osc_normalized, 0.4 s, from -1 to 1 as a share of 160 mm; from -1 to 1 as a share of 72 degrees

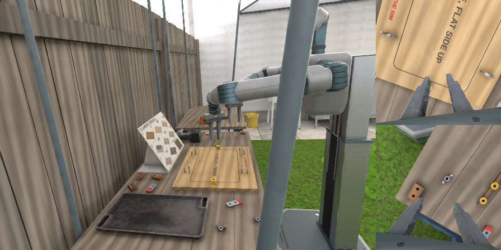R 472 -464 895, 1 0 -100, 91 41 1, 68. L 599 -72 892, 1 0 -100, 86 50 0, 36. Base. Camera 495 1292 1372, 19 -94 -27, -98 -17 -8

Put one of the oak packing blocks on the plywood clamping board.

[-0.235, -0.122, -0.258, 0.000, -0.003, -0.170, -0.06, 0.142, 0.593, 0.096, 0.000, 0.000, 0.000, 0.43, 0.000, 0.000, 0.000]
